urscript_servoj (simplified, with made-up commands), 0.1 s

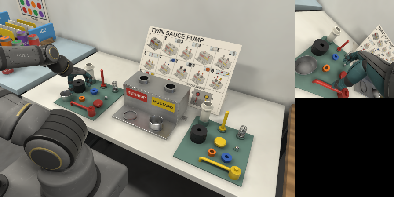R joints -112 60 -77 112 44 35 34, 400 289 90, 0 0 -100, 98 -22 0, 66, tips 13 0 104, 20 79 105, 5 78 106. Torso joints 536. Base. Camera -136 -322 616, 70 38 -60, 49 -87 2
servoj([-1.9497, 1.0523, -1.3490, 1.9507, 0.7718, 0.6177, 0.5984])
rq_move(46)
set_thumb([0.013, 0.000, 0.104])
set_index([0.020, 0.079, 0.105])
set_middle([0.005, 0.078, 0.106])
set_torso([0.536])
set_base([0.000, 0.000, 0.0000])

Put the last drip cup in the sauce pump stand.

servoj([-1.9026, 1.2589, -1.3693, 1.6680, 0.7426, 0.9054, 0.9629])
rq_move(47)
set_middle([0.005, 0.079, 0.106])
set_base([0.000, 0.000, 0.0001])
